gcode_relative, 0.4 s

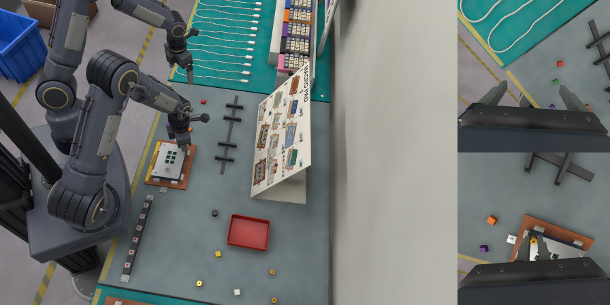R 392 24 848, 0 0 -100, -9 -100 0, 14. L 477 298 927, 1 0 -100, 34 -94 1, 110. Base. Camera 269 -674 1912, 21 49 -85, 93 -37 2

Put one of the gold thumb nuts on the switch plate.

T1 G91 G1 X0.8 Y0.7 Z0.1 A-0.1 B-0.1 C-51.7 S0.0
T2 G91 G1 X0.0 Y0.4 Z-0.1
